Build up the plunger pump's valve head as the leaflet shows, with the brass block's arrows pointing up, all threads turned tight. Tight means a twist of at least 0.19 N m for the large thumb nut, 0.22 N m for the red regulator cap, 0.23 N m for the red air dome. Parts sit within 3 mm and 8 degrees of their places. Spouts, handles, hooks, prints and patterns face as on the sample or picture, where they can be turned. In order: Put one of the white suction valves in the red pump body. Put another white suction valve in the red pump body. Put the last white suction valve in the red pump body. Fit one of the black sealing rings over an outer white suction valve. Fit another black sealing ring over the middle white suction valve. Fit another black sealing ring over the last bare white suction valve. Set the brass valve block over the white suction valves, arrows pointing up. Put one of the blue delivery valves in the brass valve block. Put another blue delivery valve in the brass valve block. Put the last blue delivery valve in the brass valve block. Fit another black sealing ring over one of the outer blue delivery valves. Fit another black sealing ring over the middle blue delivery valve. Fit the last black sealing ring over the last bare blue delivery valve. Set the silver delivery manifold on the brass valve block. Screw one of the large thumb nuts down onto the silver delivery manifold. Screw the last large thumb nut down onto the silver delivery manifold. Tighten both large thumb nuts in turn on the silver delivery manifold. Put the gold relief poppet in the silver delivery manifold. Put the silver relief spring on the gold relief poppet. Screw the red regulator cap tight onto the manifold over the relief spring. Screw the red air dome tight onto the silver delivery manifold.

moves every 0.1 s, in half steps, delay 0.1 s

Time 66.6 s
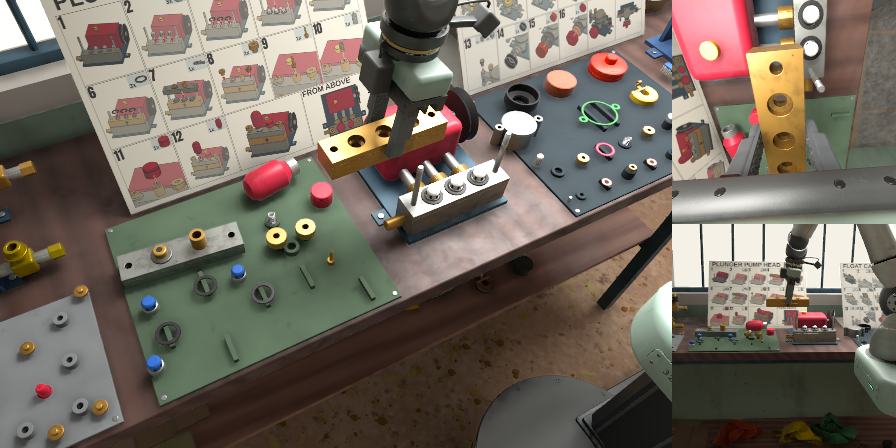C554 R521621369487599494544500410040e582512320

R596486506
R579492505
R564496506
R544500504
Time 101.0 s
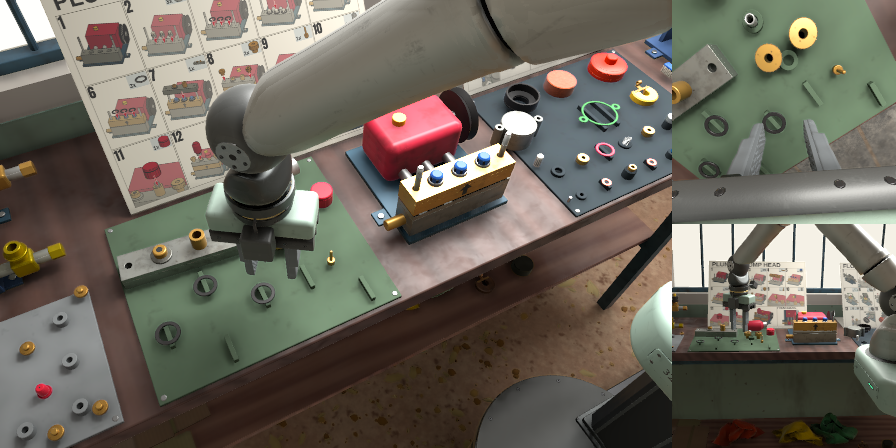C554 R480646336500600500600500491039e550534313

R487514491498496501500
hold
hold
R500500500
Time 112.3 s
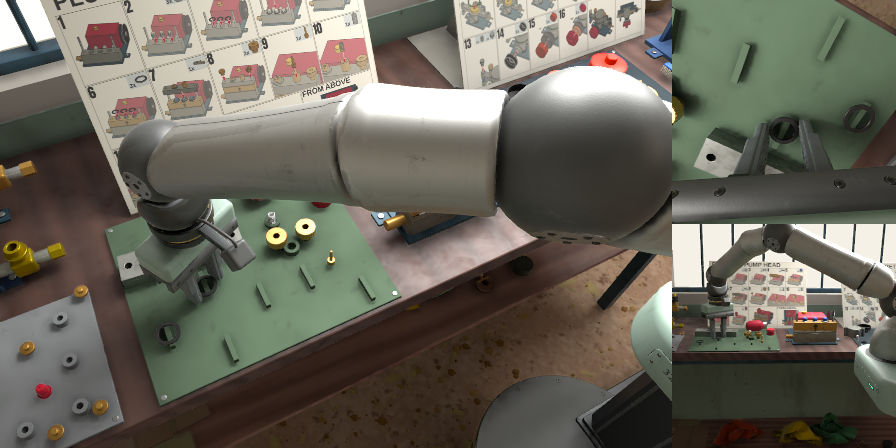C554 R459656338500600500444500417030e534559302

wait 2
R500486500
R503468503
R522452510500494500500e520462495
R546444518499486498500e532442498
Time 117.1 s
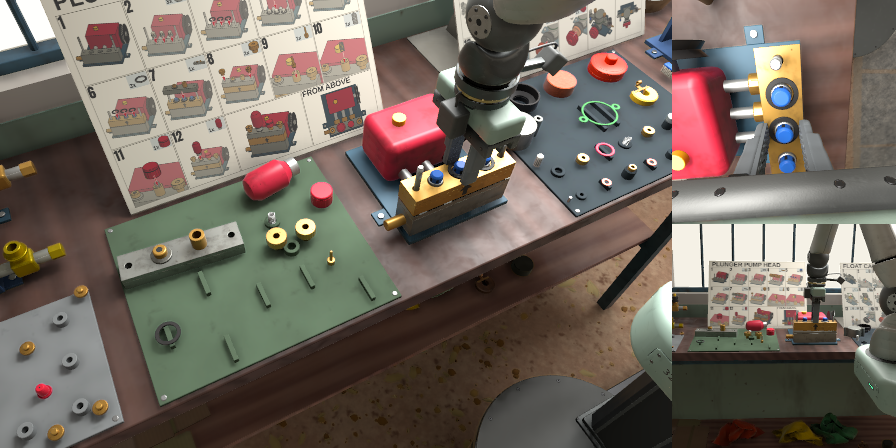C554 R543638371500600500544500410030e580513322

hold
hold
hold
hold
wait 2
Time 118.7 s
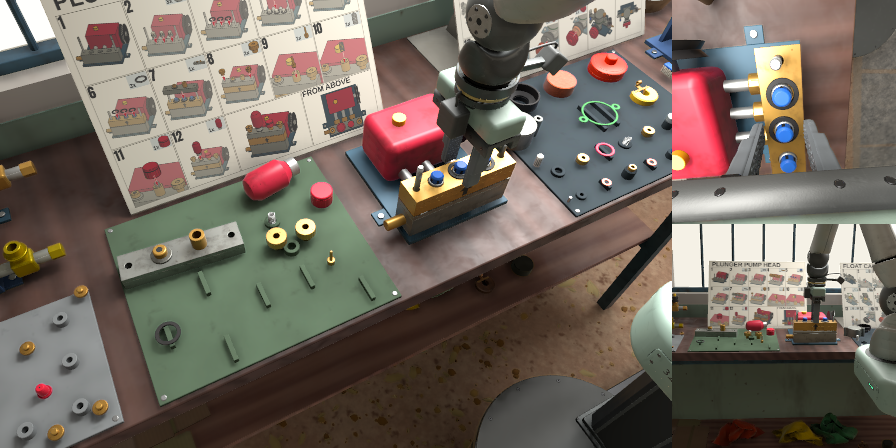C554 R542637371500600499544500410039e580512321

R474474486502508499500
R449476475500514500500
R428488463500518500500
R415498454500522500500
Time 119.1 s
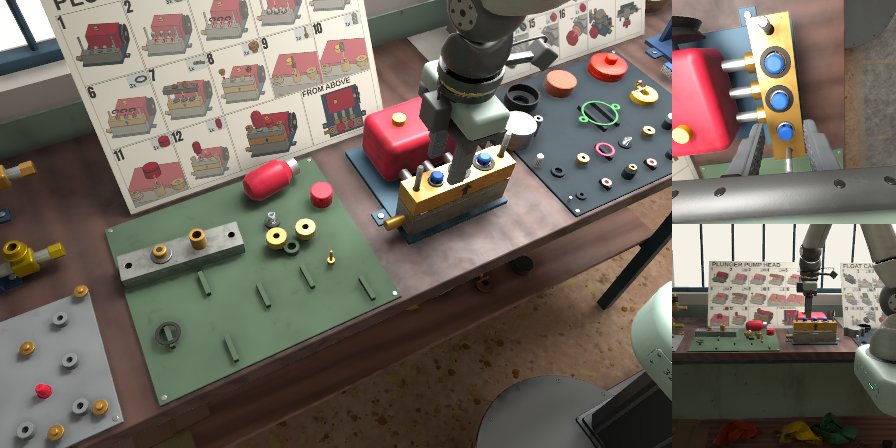C554 R532632365500600500535500406039e579513317

R411506451500526500500
R412510453500530500500
R413512454500532500500
R412514453498532501500
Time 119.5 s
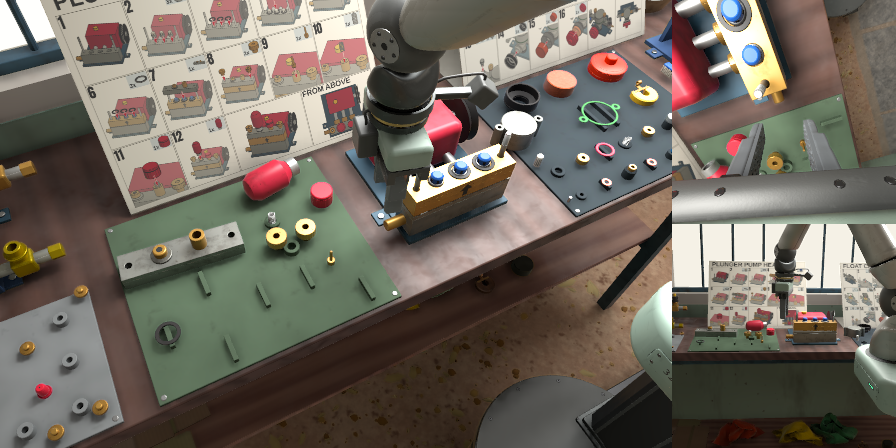C554 R512634355501600500513500401039e567519310

R412514453499532503500
R412514453501532502500
R414516452500534500500
R413516454500534500500
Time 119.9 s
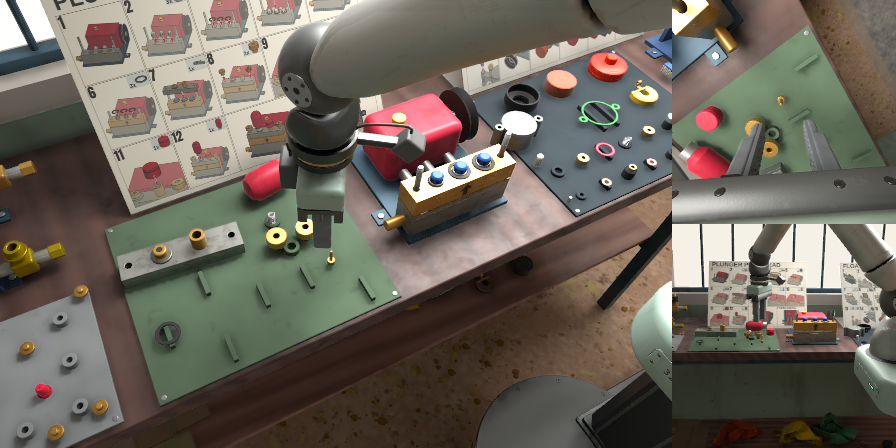C554 R493637344501600500488500401039e556528303

R413514454500534500500
R412514453501532502500
R412516453501530502500
R414518452498530501500
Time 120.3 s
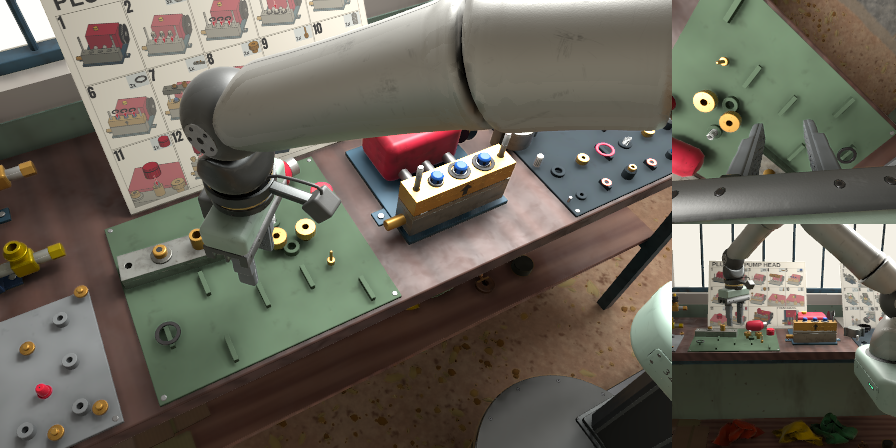C554 R475640335501600501466501406039e548537299

R415520454498526501500
R421520457501522502500e458572486
R433520465501518502500
R447520472498514501500
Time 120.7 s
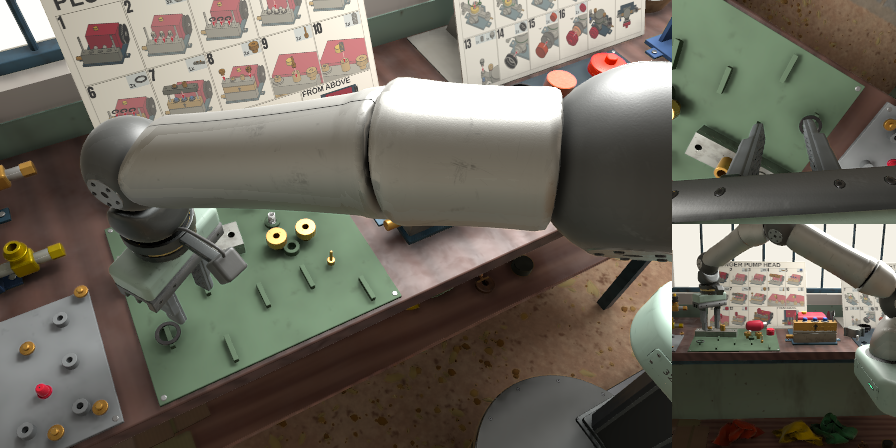C554 R456645323501600501447501415039e536556295

R464518484498508501500
R480516490
R494508496501502502500
hold
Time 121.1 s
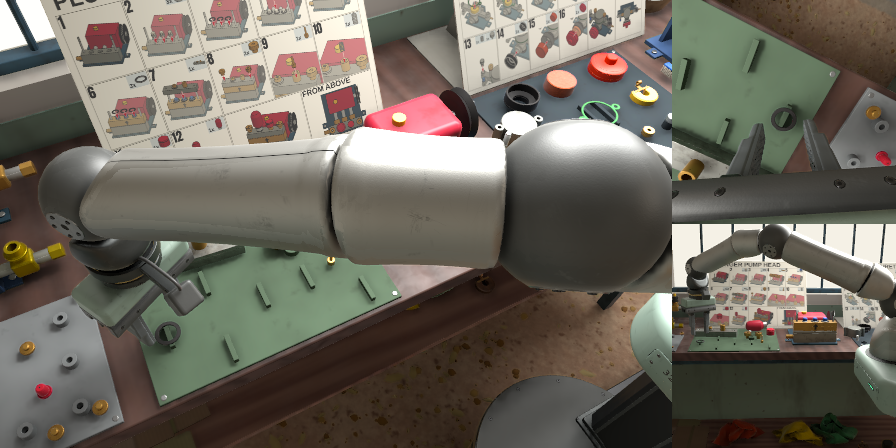C554 R450648321500600500444500417039e533563296

R500500500500500500500
hold
hold
R501510502
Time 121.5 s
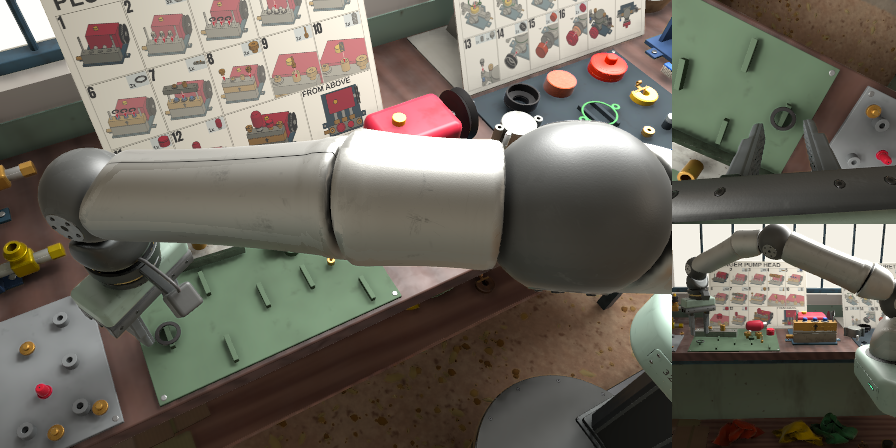C554 R450648321500600500444500417039e533563296

R500522500
R500528500
R500526500
R500520500501498502500
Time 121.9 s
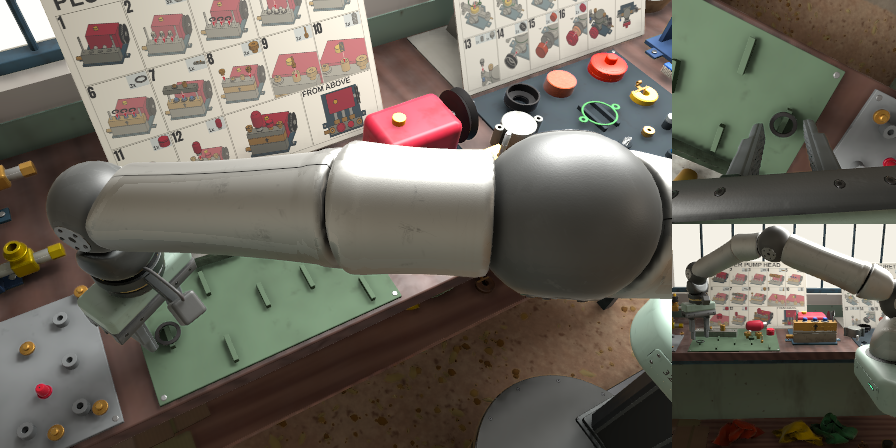C554 R450654321500600500444500417039e532565296

R500514500
R500508500
hold
R500500500
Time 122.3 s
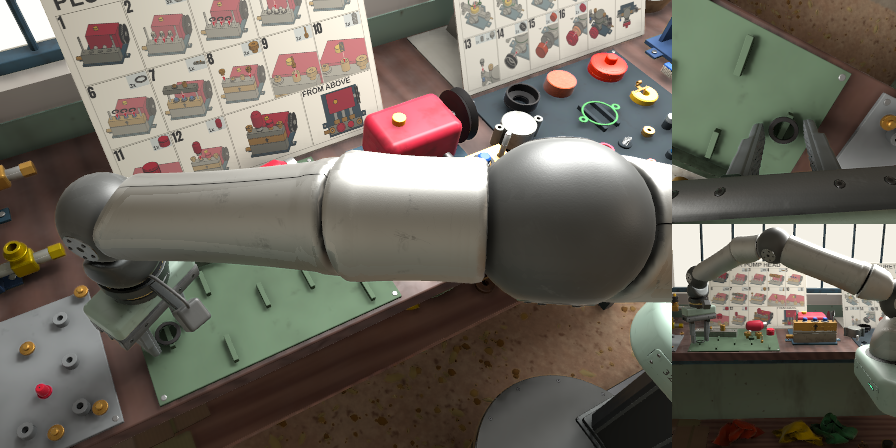C554 R450656321500600500445500417039e532566296

hold
R500500500500500500489
hold
hold
hold
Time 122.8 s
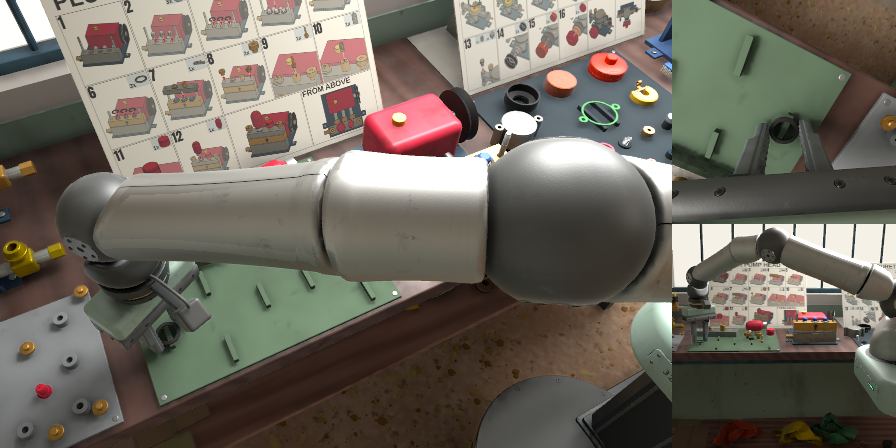C554 R450656321500600500445500417030e532566296

hold
R500500500500500500497
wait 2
R500486500
R505470502
R526458514500494500500
R550454527499488498500
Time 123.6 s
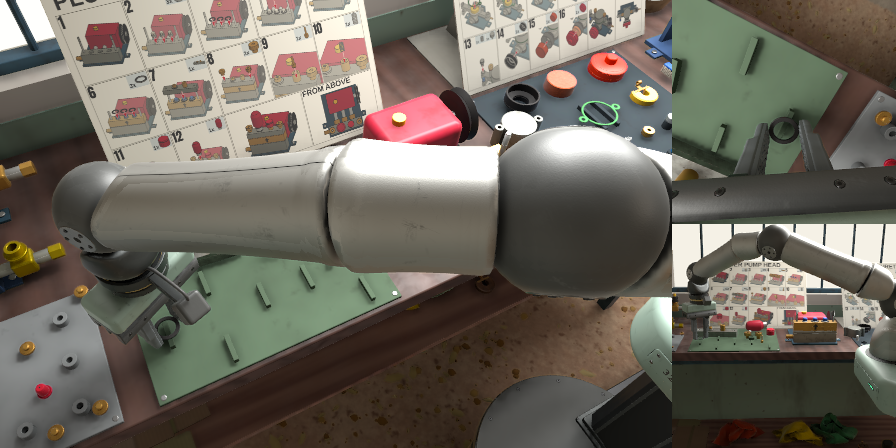C554 R453650322500600500446500416030e534560296

R570450538499482498500
R579452543500476500500e547418501
R585454545500474500500
R585458545500472500500
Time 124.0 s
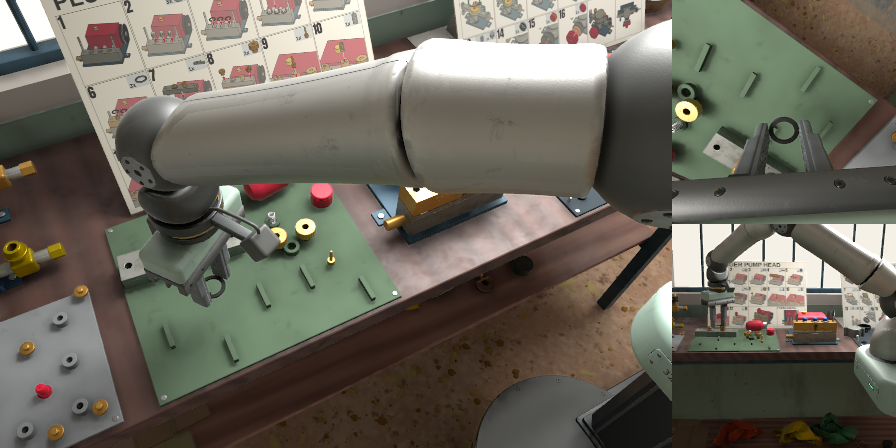C554 R470639331500600500461500408030e544542297

R584458547500470500500
R584456547501468497500
R585456546501468497500
R585458546499468498500
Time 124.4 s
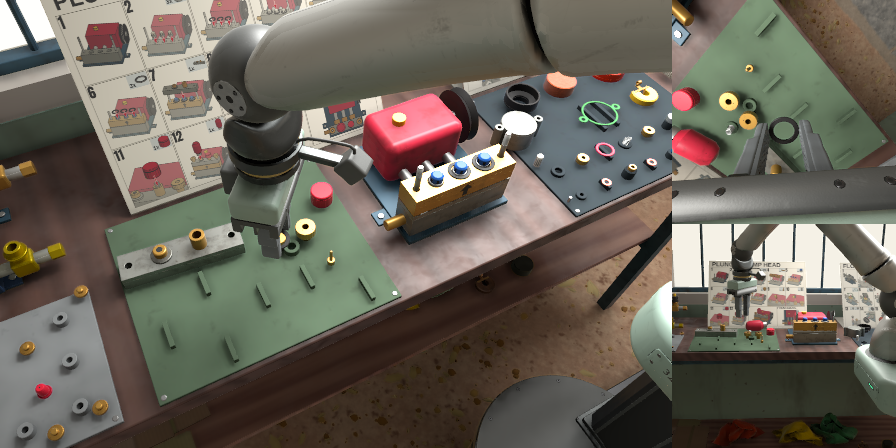C554 R489630342500600500485500401030e557527302

R584458547499466498500
R583458545502466499500
R585460546502468499500
R585464546499468498500e564464519
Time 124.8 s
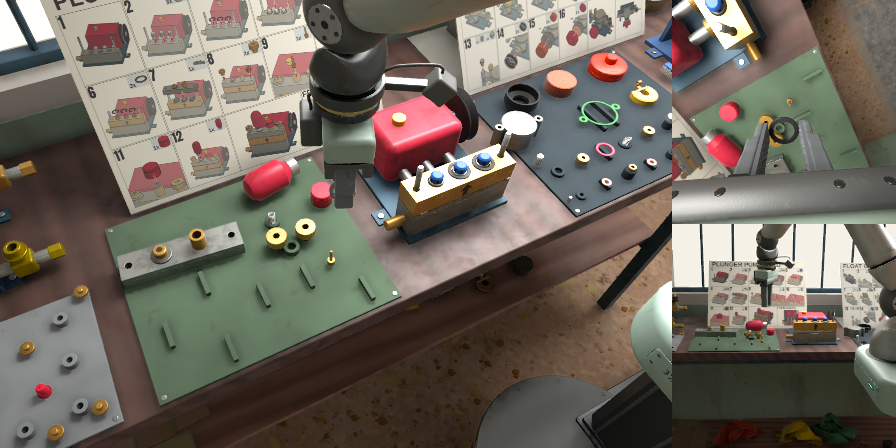C554 R508620352500600500511500401030e573516309

R586472548499470498500
R588486547501472497500
R584512547500474500500
R571540540500476500500
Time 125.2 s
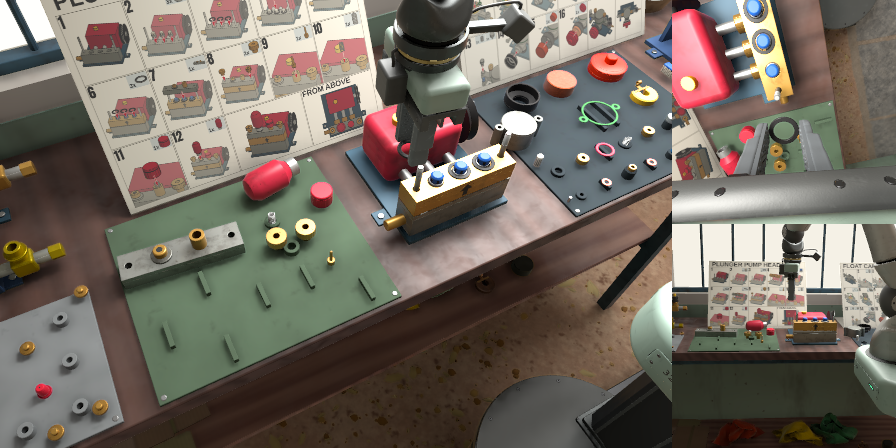C554 R527618363500600500532500405030e585510314

R548556527501480497500
R524560513502486499500
R509550505500492500500
R505532502
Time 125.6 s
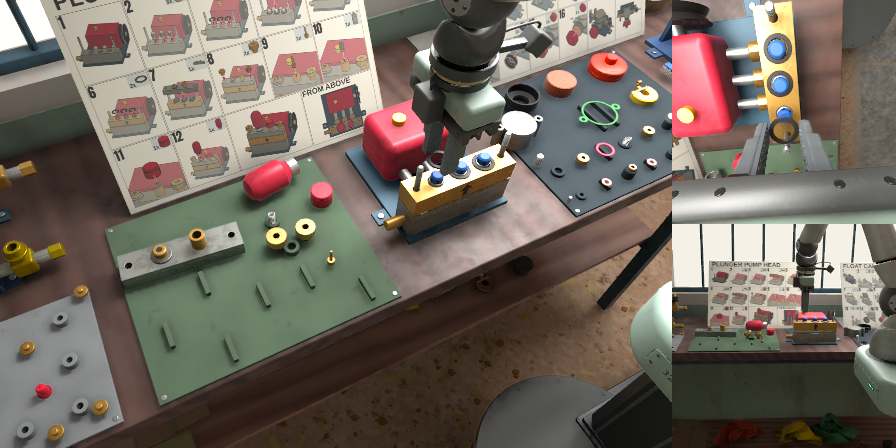C554 R534630367500600500543500410030e581512317

R500514500
hold
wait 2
R498502501500498500500
R498504501
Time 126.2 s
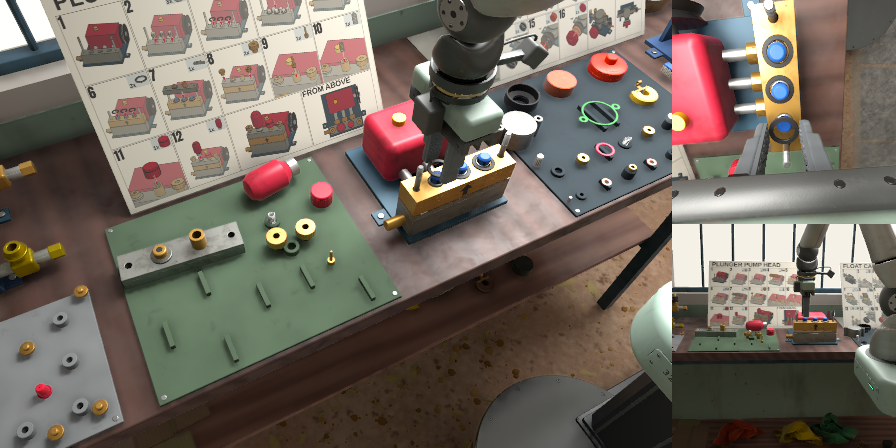C554 R534632367501600500543500410030e580512318

R498506501
R500508500501500502500
R500510500
R500510500
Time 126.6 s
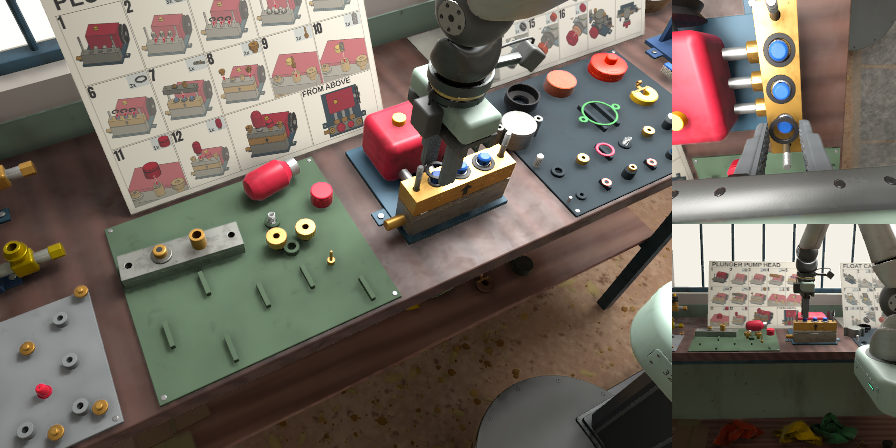C554 R534634367500600500544500410030e579513318

R500510500
R500508500
R500508500
R500510500
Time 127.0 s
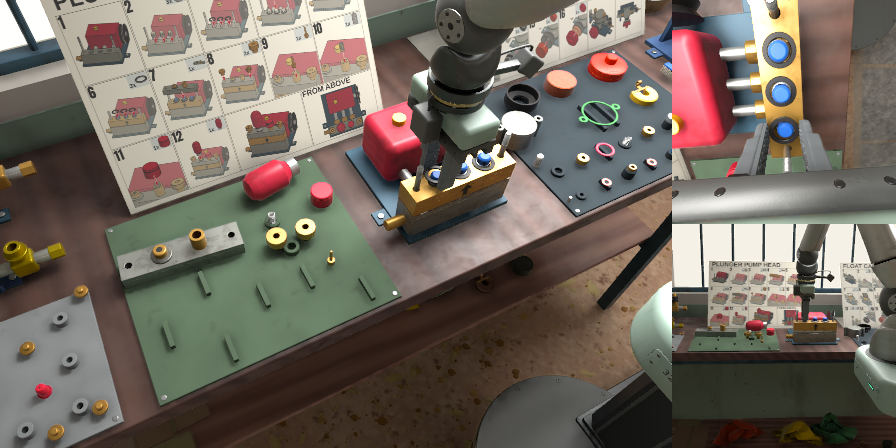C554 R534636367500600500544500410030e577514319

R500510500
R502510499
R500508500
R500500500
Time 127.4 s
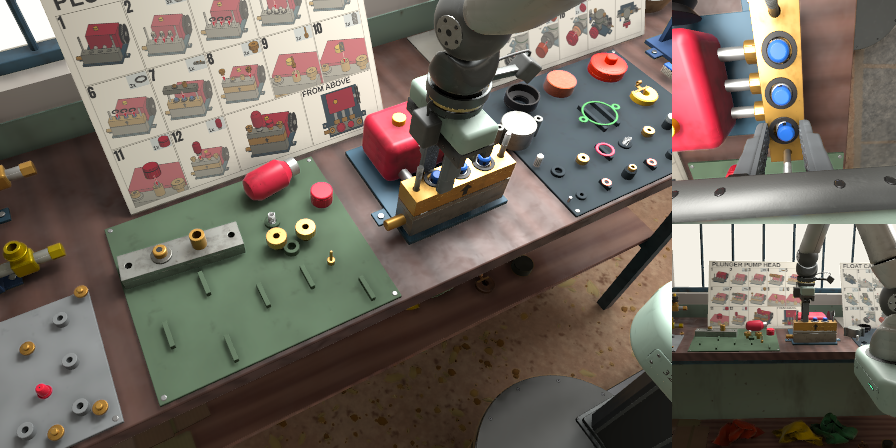C554 R534637367500600500544500410030e576514319

hold
hold
hold
hold
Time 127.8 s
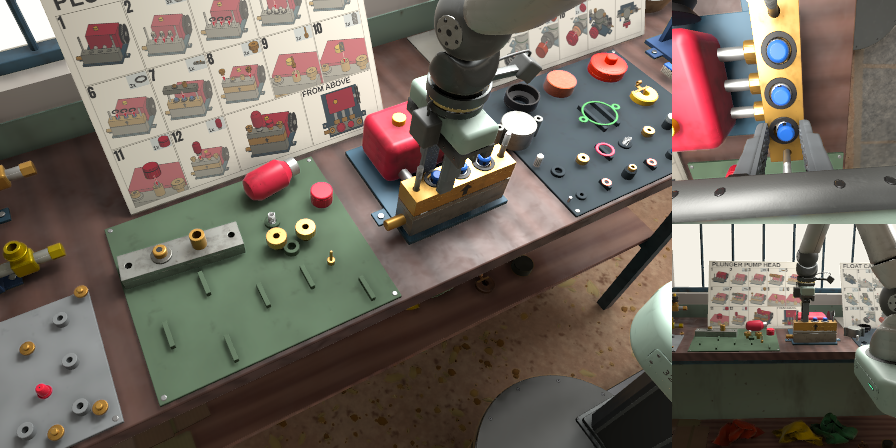C554 R534637367500600500544500410030e577514319

hold
hold
R502500499
hold
R501504497
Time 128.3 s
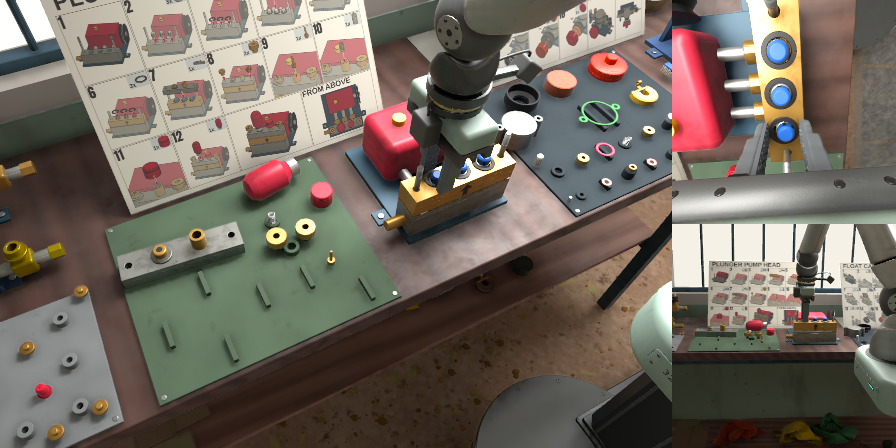C554 R534637367500600500544500410030e577514319

R499506498
R500504500
hold
hold
R498502501500500500509
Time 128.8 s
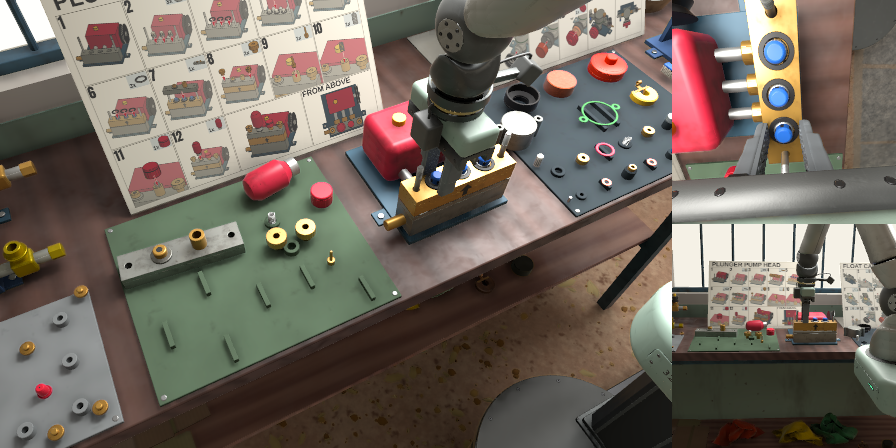C554 R534638366500600500544500410030e576514319

hold
hold
hold
R498498501
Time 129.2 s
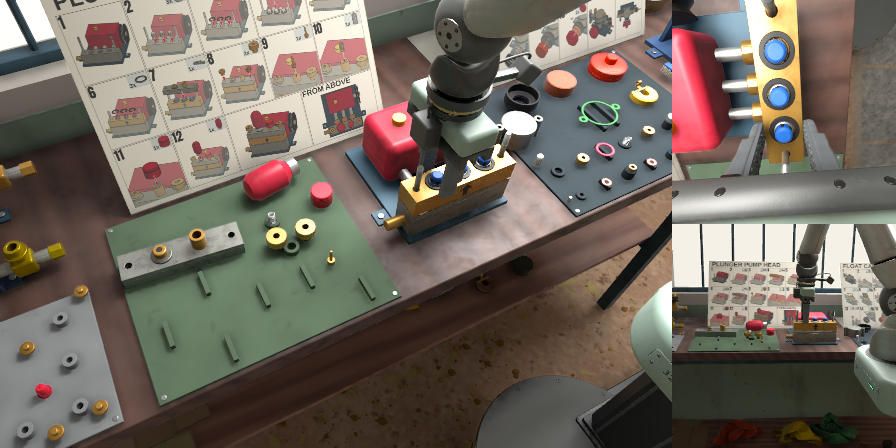C554 R534638366500600500544500410039e576514319

R496488500
R479482497
R454484491
R427490485500502500500
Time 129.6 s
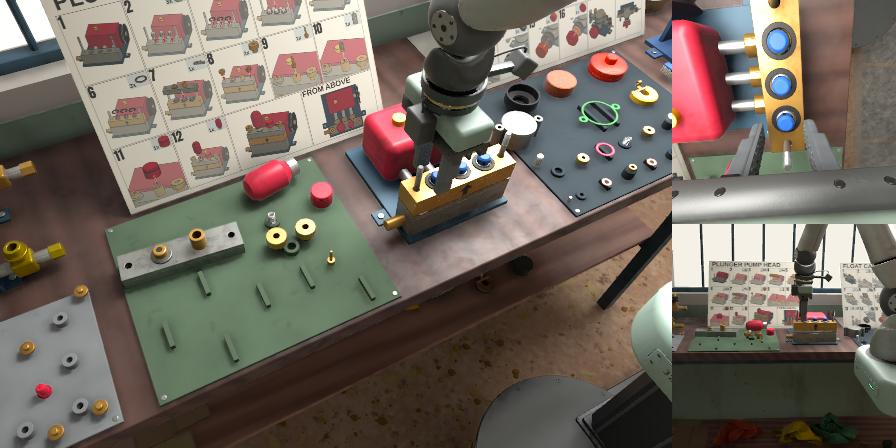C554 R529635365500600500544500410039e575515318

R410496482
R402500479500502500500
R400502478500504500500
R400504480500504500500
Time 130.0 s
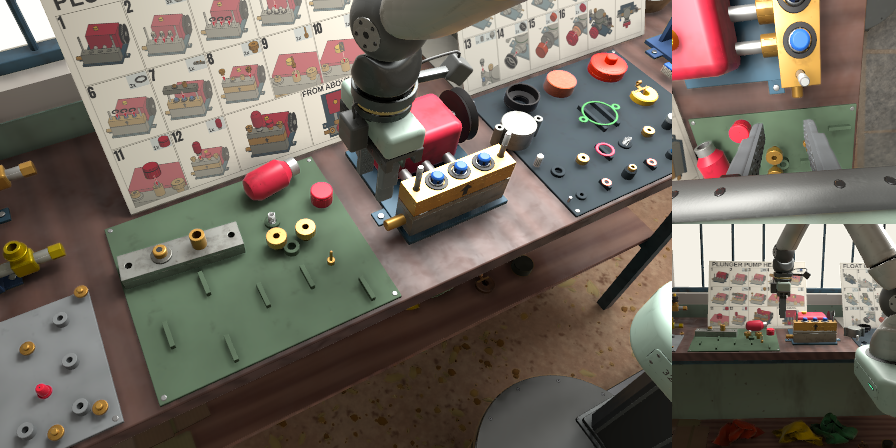C554 R508634361500600500542500409039e564521315

R400504480500504500500
R400504480501504502500
R400502480501504502500e444552488
R400502480
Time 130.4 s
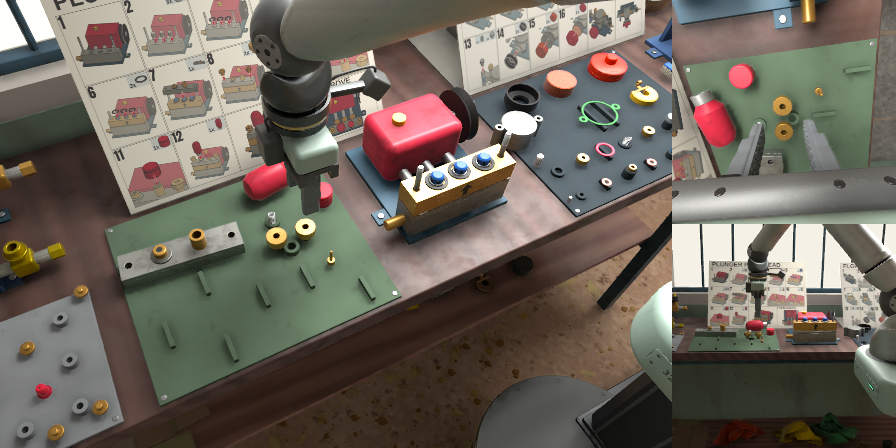C554 R485635357501600500539500408039e552532313

R400504478500504500500
R403504481
R403504481499502503500
R410506482499502503500
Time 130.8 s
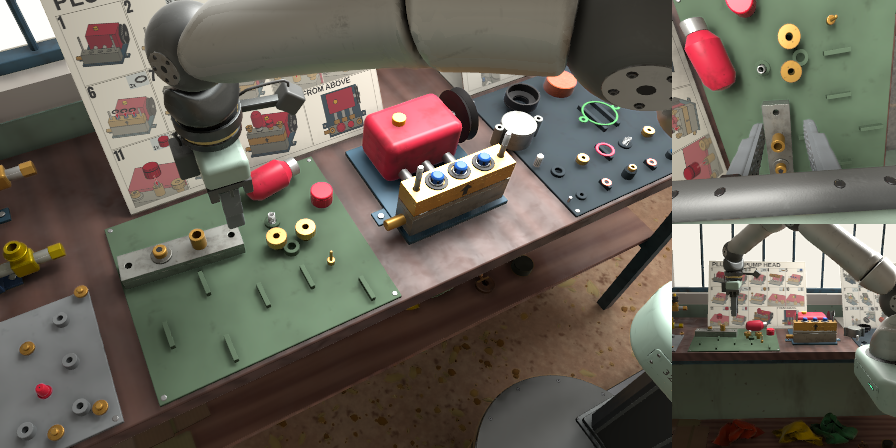C554 R463636352501600500537500407039e540547315

R427512485
R447516491501502502500
R469518495
R486514498
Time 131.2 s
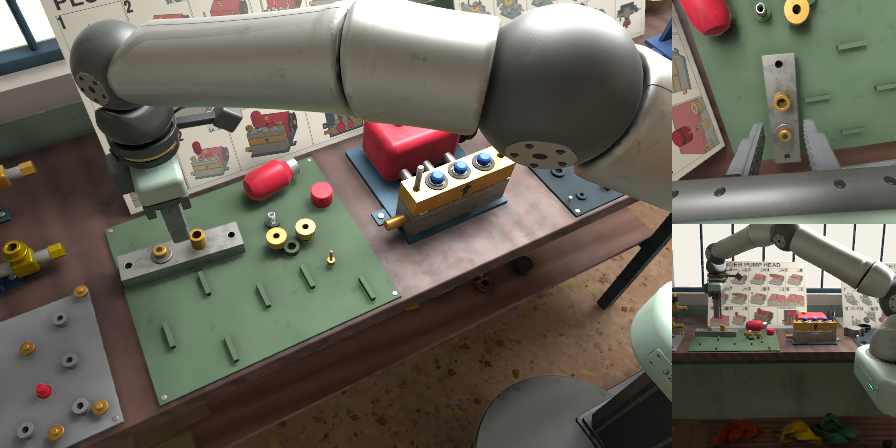C554 R451639349500600500536500407039e533560317

R496506500500500500500
hold
hold
R500514500500500500509
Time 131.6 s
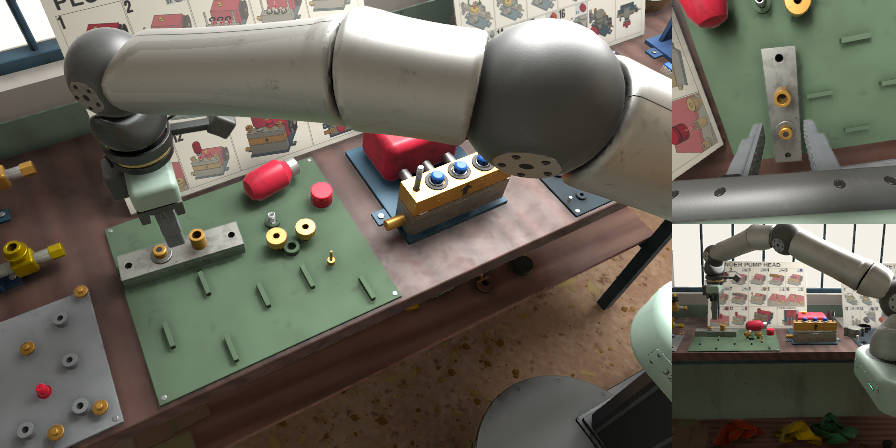C554 R451640349500600500536500407039e533561318

R500528500
R500542500
R500548500
R500546500
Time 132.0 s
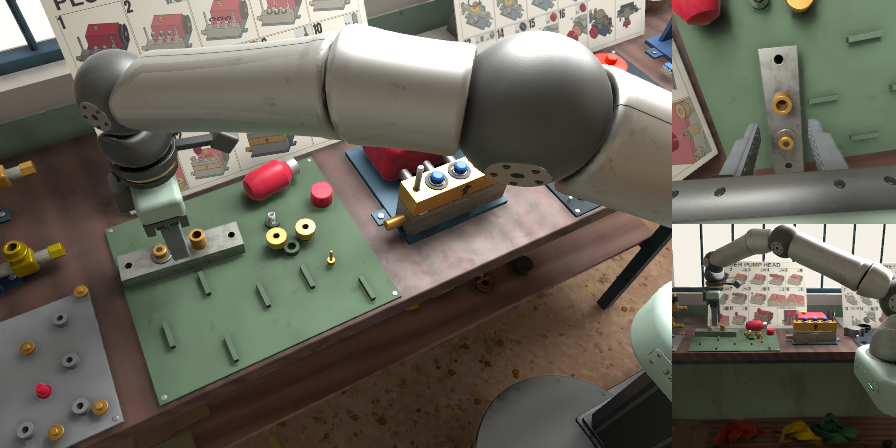C554 R451647349501600500536500407048e532564318

R500540500
R500526500
R500518500
hold
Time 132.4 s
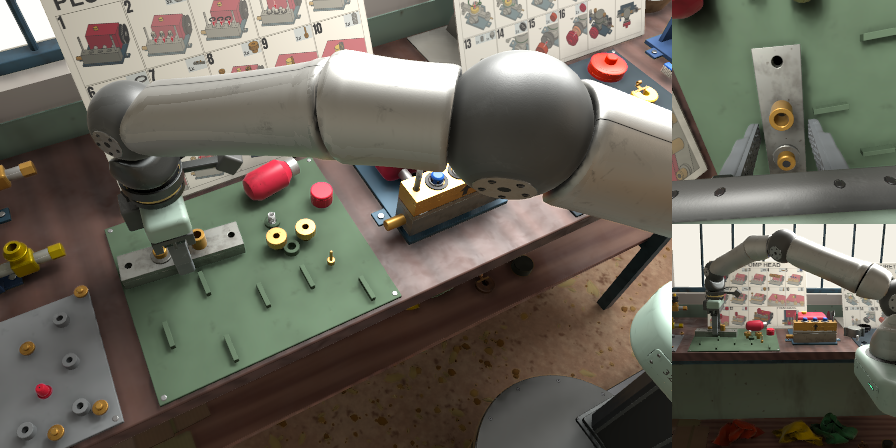C554 R451655349500600500536500407048e530568318

hold
hold
hold
R500500500500500500483
hold
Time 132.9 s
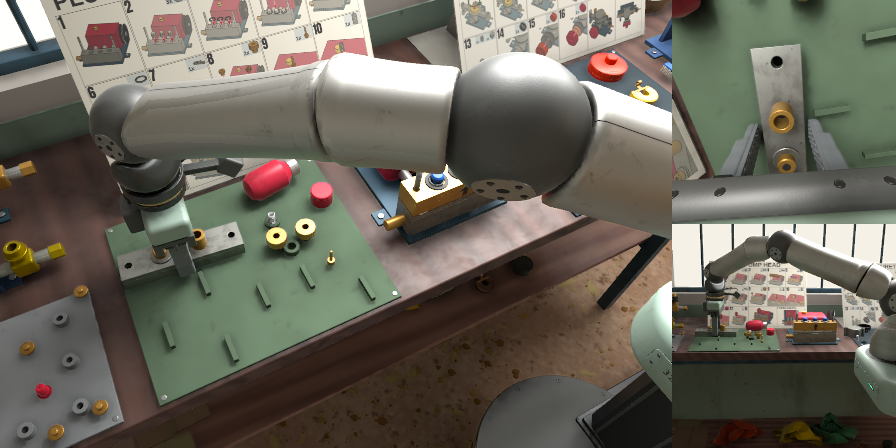C554 R451655349500600500536500407045e530568318

hold
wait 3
R500488500
R502470499
R509442500e513464490
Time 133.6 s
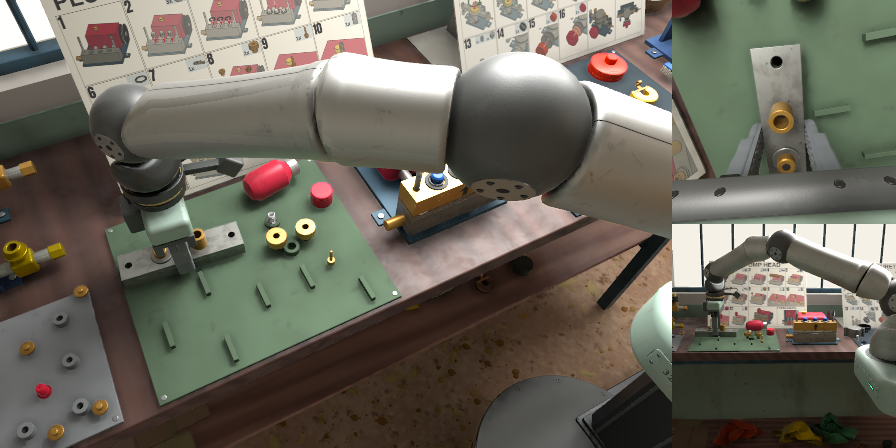C554 R451654349501600500536500407040e531566318

R520420506e521446488
R543416511501498502500
R564424514
R578438517500498500500
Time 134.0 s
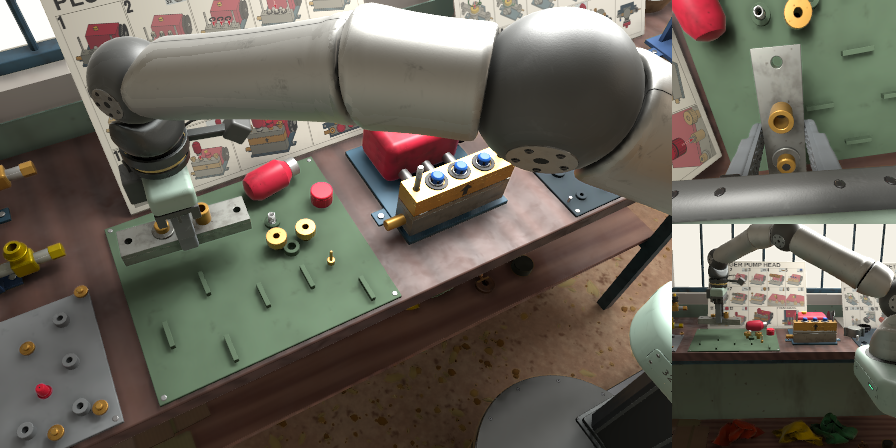C554 R458639351500600500537501407040e538550315

R587450521499498498500
R592460522499496498500
R593466521
R596472522500498500500
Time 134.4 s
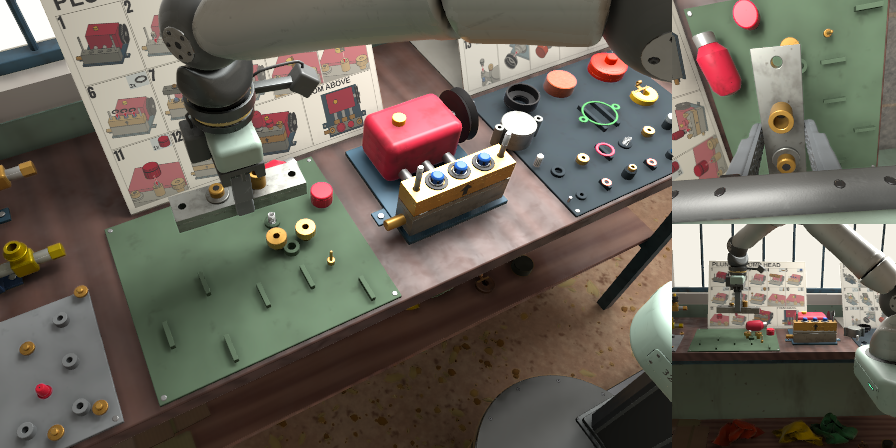C554 R477629355500600500539500408040e551533314

R597474524500498500500e558444497
R597474524499496498500
R596476522
R595476524500498500500
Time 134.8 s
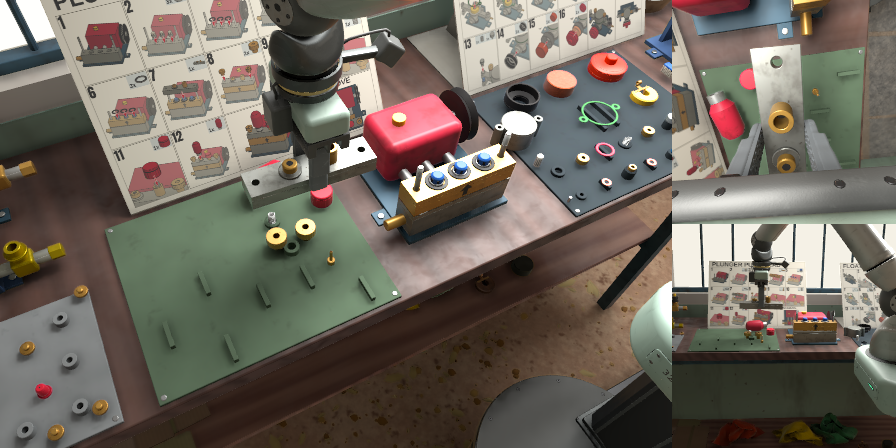C554 R499624360500600500541500409040e565521314

R596476522500498500500
R596478522502498499500
R597480524500498500500
R594484523499496498500
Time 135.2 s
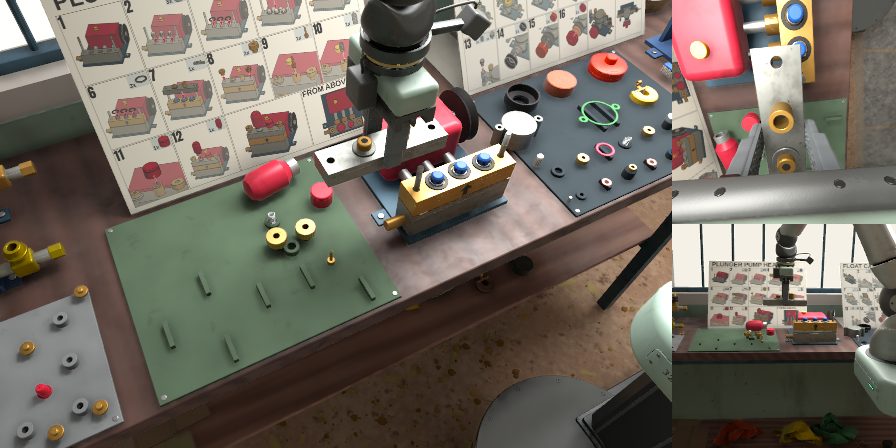C554 R520620365500600500542500409040e581512316

R592490523
R576498518
R561506513500500500500
R537512509
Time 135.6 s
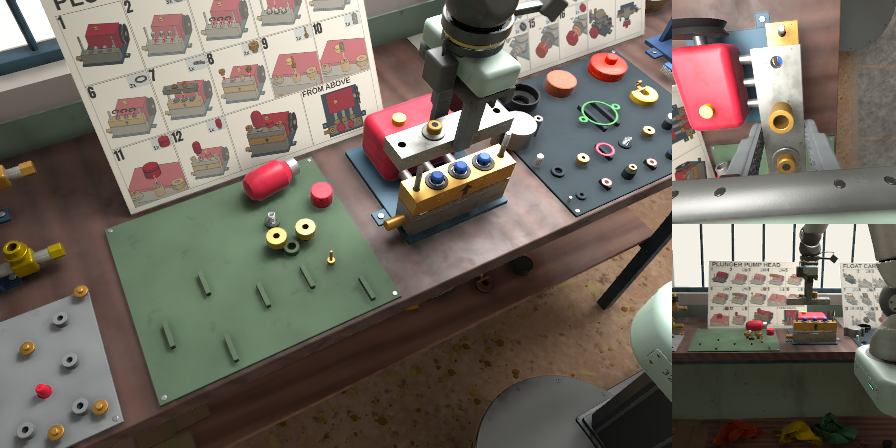C554 R539619370500600500544500410040e591508317

R518514505
R505508502
hold
hold
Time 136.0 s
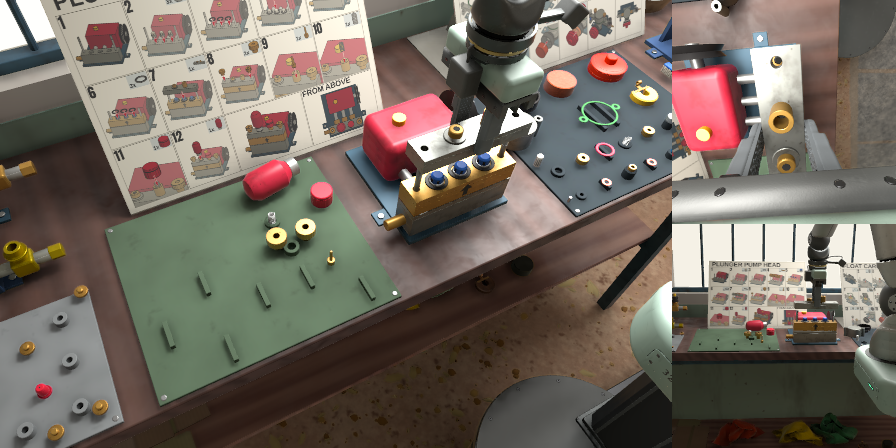C554 R543622371500600500544500410040e591508318

hold
R500496500
R500500500
R500502500502500499500
R500502500
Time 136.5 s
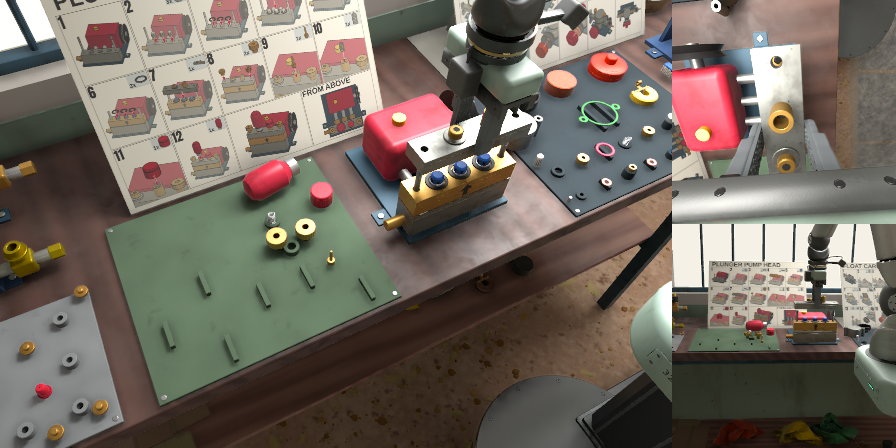C554 R543623371500600500544500410040e590508318

R500504500
R500504500
R500504500
R500504500
